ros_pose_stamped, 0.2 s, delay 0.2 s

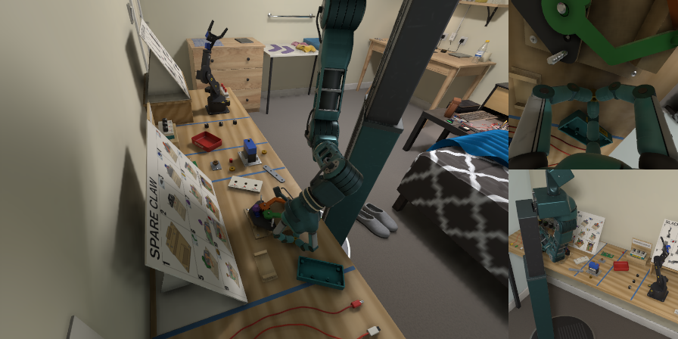R 25 426 9, 0 0 -100, -86 -50 0, 8, tips 0 -11 135, 11 7 136, -11 6 136. Base. Camera 13 814 565, 27 -72 -64, -92 -38 5
pose: {position: {x: 0.0246, y: 0.4262, z: 0.0094}, orientation: {x: -0.867, y: 0.498, z: 0.001, w: 0.000}}
gripper: {position: 0.0076}
thumb: {thumb_x: 0.0000, thumb_y: -0.0111, thumb_z: 0.1355}
index: {index_x: 0.0113, index_y: 0.0065, index_z: 0.1356}
middle: {middle_x: -0.0105, middle_y: 0.0061, middle_z: 0.1355}
base: {forward: 0.0000, left: 0.0000, turn_left: 0.000}

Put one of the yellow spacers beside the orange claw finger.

pose: {position: {x: 0.0246, y: 0.4262, z: 0.0152}, orientation: {x: -0.867, y: 0.498, z: 0.001, w: 0.000}}
gripper: {position: 0.0000}
thumb: {thumb_x: 0.0000, thumb_y: -0.0074, thumb_z: 0.1334}
index: {index_x: 0.0061, index_y: 0.0030, index_z: 0.1321}
middle: {middle_x: -0.0049, middle_y: 0.0033, middle_z: 0.1317}
base: {forward: 0.0001, left: 0.0000, turn_left: 0.000}
